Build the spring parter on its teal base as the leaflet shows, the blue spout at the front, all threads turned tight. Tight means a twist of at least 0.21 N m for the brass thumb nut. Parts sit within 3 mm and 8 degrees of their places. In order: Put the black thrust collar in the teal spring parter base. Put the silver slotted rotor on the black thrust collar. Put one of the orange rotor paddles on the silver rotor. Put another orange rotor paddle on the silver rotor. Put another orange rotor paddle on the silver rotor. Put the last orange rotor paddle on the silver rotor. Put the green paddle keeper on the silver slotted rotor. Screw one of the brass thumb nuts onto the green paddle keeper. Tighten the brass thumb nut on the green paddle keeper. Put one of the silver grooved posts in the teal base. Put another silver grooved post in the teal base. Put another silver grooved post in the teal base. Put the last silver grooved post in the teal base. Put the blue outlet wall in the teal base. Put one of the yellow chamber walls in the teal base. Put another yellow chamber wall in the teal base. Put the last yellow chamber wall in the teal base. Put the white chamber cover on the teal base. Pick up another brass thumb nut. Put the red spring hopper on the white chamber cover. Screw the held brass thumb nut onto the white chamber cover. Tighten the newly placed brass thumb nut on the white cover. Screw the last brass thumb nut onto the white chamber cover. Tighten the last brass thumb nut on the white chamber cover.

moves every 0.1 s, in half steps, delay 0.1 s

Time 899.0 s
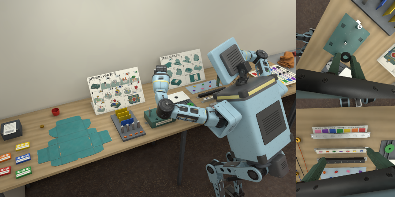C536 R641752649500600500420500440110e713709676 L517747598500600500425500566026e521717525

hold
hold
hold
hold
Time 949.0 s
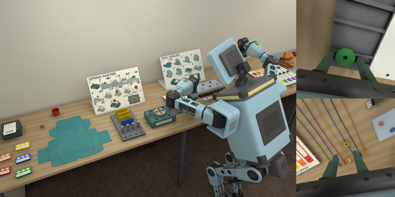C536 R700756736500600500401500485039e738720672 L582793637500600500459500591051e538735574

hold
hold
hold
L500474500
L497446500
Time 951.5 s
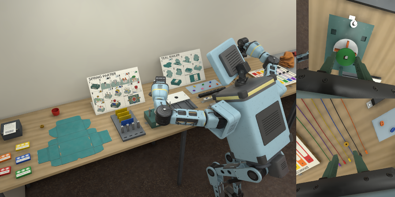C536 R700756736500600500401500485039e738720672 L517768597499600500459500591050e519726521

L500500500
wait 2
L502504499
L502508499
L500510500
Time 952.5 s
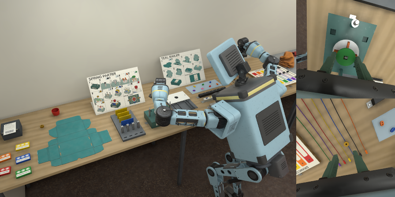C536 R700756736500600500401500485039e738720672 L517771597499600500459500591050e519727521

L502510499
L500510500
L500510500
L500506500
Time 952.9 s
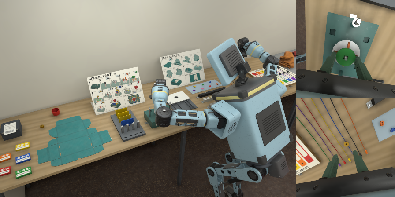C536 R700756736500600500401500485039e738720672 L517773597499600500459500591050e519728521

L500504500
L500504500
hold
hold
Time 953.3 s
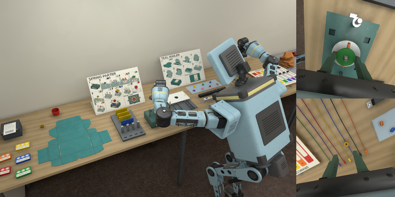C536 R700756736500600500401500485039e738720672 L517774597499600500459500591050e519728520

L500500500500500500511
hold
hold
hold
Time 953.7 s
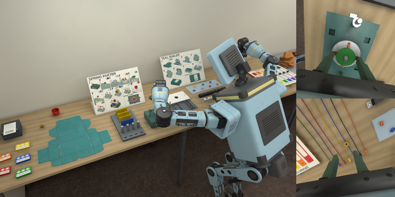C536 R700756736500600500401500485039e738720672 L517774597499600500459500591061e519728520

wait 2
R499512506500506500500 L500478500
R497526512500514500500 L500454500
R496544518500522500500 L501434502
R496556518500528500500 L501426502
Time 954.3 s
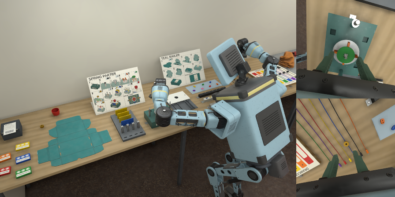C536 R699760738500600500400500493039e737722673 L517768597499600500459500591061e519726521

R498566514500526500500 L500438500
R499572506500518500500 L500460500500500497500e502480503
R501572502500510500500 L500482500
R500566500 L500496500500500500500
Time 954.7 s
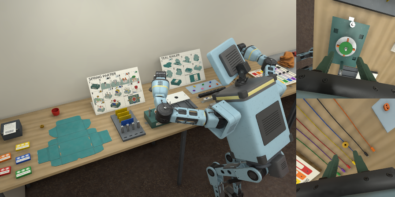C536 R699775740500600500400500509039e737727673 L517756597500600500459500591061e520722523

R500560500
R500552500
R500542500
R500532500
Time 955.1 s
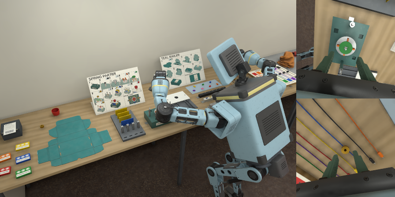C536 R699789740500600500400500510039e737731673 L518756597500600500459500591061e520722523

R500516500
R500504500
hold
hold
R503514500
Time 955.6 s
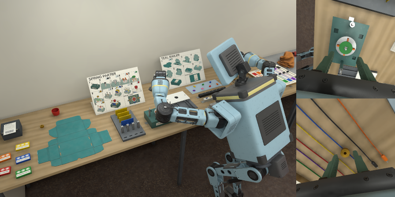C536 R699791740500600500400500510039e737732673 L518756597500600500459500591061e520722523

R503526500
R503528500
R500522500
R499512498
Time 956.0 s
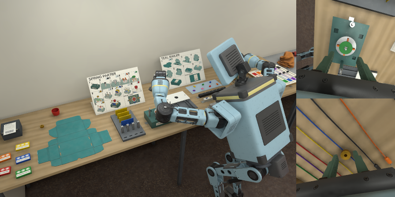C536 R699796740500600500400500510039e737733673 L518756597500600500459500591061e520722523

R499504498
R500500500
hold
hold
hold
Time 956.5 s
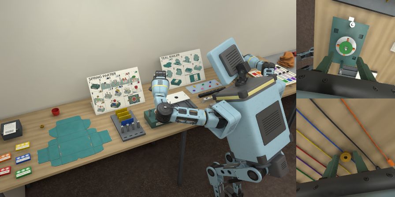C536 R699797740500600500400500510039e737734673 L518756597500600500459500591061e520722523

R500500500500500500474
hold
hold
hold
hold
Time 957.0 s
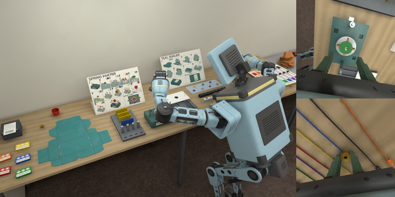C536 R699797740500600500400500510025e737734673 L518756597500600500459500591061e520722523

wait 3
R500476500 L499494493500482500500
R500448500 L499486486500460500500
R500420500 L499484476500440500500
R500404500 L500486467500426500464
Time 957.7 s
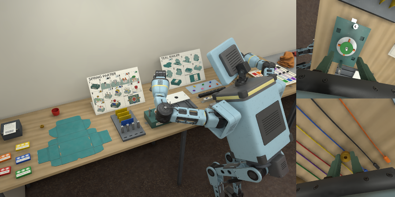C536 R699789740500600500400500510025e738731673 L517754595500600500441500581061e520721520

R496398498 L500486464498420501500e503490468
R492398493e492462499 L499488463498420501500
R481404482e493460498 L499488463500420500500
R467412470 L501490462500420500500
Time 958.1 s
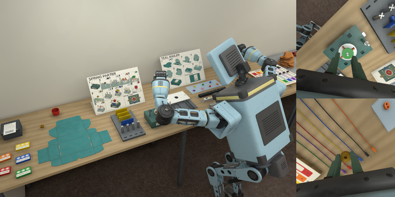C536 R697764738500600500401500510025e737722673 L517751586500600500403500525025e521720512

R452430454 L501492462500420500500
R439444444 L499488463501420502500
R431466437 L500490464498422501500
R426478434 L500492467498428501500
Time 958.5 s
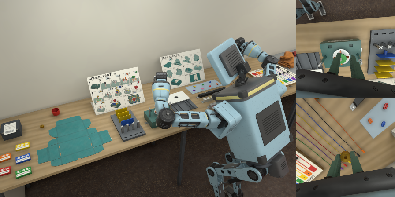C536 R687752728500600500401500510025e736719673 L518749578500600501404500473025e522721505

R425488432 L499494476500446500500
R423494430e485490504 L499496483500466500500
R423496430e479488506 L499498493500484500500
R425496432e473490508
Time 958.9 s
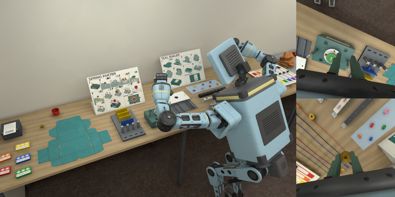C536 R668749711500600500401500510025e732717674 L518748573500600500420500440025e522721502

R423496430e469490509 L500500500
R423496430e460488511
R425494432500500500500e453488511
R425494432e449484509
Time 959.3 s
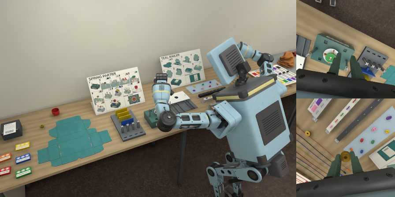C536 R653749697500600500401500510025e724714676 L518748573500600500420500440025e522721502

R423494430
R423494430
R425496432
R425496432
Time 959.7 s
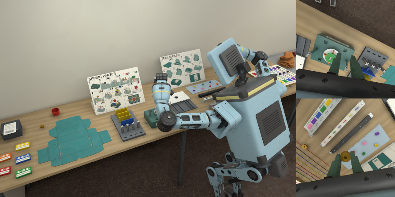C536 R635747679500600500401500510025e710711677 L518748573500600500420500440025e522721502

R423494430e429480497
R425494432e425478492
R425494432e423482489
R425496432e422482484
